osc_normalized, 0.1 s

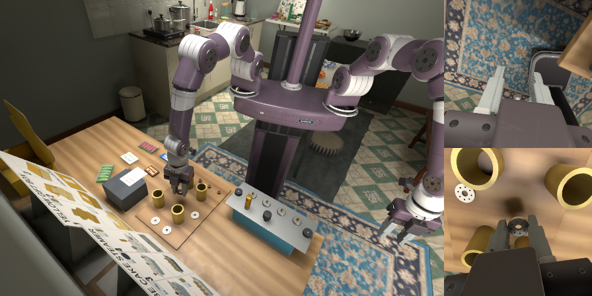R 425 -330 66, 1 0 -100, 0 -100 0, 29. L 469 341 172, 0 0 -100, -12 -99 0, 38. Base. Camera 928 -77 746, -75 -16 -64, -26 96 6

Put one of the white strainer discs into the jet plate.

[-0.001, 0.059, 0.161, 0.000, 0.000, 0.000, 0.59, -0.002, 0.000, 0.001, 0.000, 0.000, 0.000, 0.20, 0.000, 0.000, 0.000]
